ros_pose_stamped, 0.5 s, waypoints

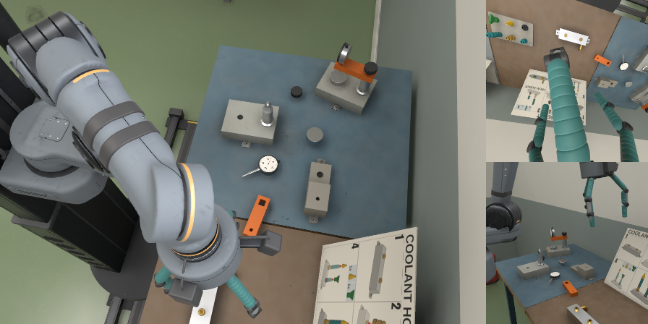R 479 -223 388, 10 -7 -99, -82 56 -12, 128. Base. Camera 561 -326 1074, -12 41 -90, 98 20 -4
pose: {position: {x: 0.4787, y: -0.2226, z: 0.3881}, orientation: {x: -0.466, y: 0.883, z: -0.054, w: 0.026}}
gripper: {position: 0.1280}
base: {forward: 0.0000, left: 0.0000, turn_left: 0.000}

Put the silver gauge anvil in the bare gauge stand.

pose: {position: {x: 0.5996, y: -0.1528, z: 0.3436}, orientation: {x: -0.534, y: 0.834, z: -0.109, w: 0.087}}
